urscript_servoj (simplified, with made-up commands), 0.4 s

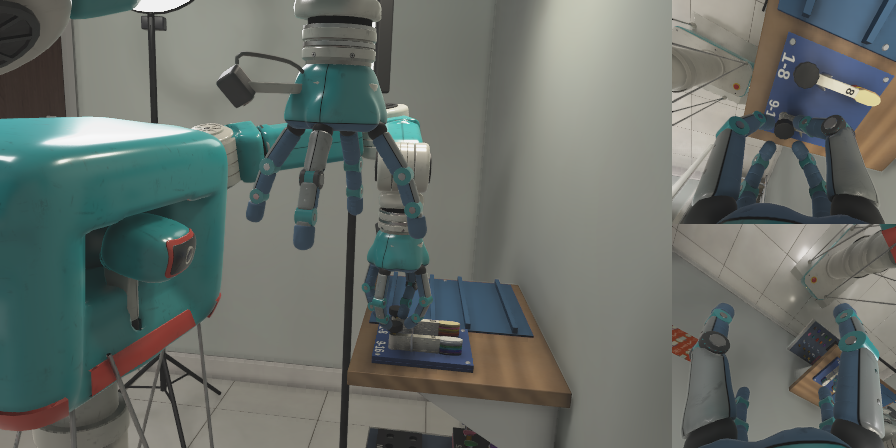R joints 117 56 -74 100 121 -99 -17, 405 -141 257, 0 0 -100, 0 100 0, 126, tips 0 -73 123, 72 0 123, 0 72 123, -72 0 123. L joints 93 56 -79 116 -83 83 150, 409 165 57, 0 1 -100, 31 95 1, 31, tips 0 22 123, 22 0 123, 0 -22 123, -22 0 123. Torso joints 340. Base. Camera 546 -604 355, -28 94 -21, 96 29 3
right: servoj([2.0390, 0.9771, -1.2977, 1.7508, 2.1097, -1.7218, -0.3043])
right: rq_move(0)
right: set_thumb([0.000, -0.073, 0.123])
right: set_index([0.072, 0.000, 0.123])
right: set_middle([0.000, 0.072, 0.123])
right: set_ring([-0.072, 0.000, 0.123])
left: servoj([1.6226, 0.9840, -1.3804, 2.0209, -1.4477, 1.4492, 2.6212])
left: rq_move(192)
left: set_thumb([0.000, 0.022, 0.123])
left: set_index([0.022, 0.000, 0.123])
left: set_middle([0.000, -0.022, 0.123])
left: set_ring([-0.022, 0.000, 0.123])
set_torso([0.340])
set_base([0.000, 0.000, 0.0000])

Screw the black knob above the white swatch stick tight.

left: servoj([1.6110, 0.9797, -1.3962, 2.0259, -1.4707, 1.4311, 2.8703])
left: rq_move(193)
left: set_thumb([0.000, 0.022, 0.124])
left: set_middle([0.000, -0.023, 0.123])
left: set_ring([-0.023, 0.000, 0.123])
set_base([0.000, 0.000, 0.0001])
